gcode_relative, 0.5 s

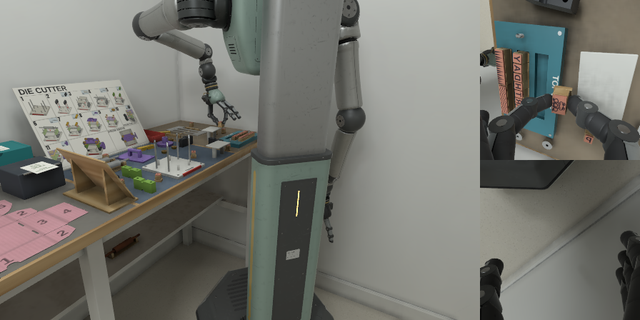R 151 -334 433, 1 -5 -100, 99 11 0, 126, tips 0 -75 145, 23 74 147, 0 74 147, -23 74 147. L 454 64 905, -23 -20 -95, 69 66 -31, 13, tips 0 17 145, 23 -89 139, 0 -14 147, -23 -88 140. Base. Camera -863 419 1207, 89 -31 -34, -32 -95 2

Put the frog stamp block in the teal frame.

T1 G91 G1 X0.0 Y-0.3 Z-0.3
T2 G91 G1 X7.2 Y-84.4 Z-15.6 A-0.1 B0.2 C-1.0 S0.0
T2 M100 (index) 0.0 1.7 1.3
T2 M100 (ring) 0.0 1.3 1.2
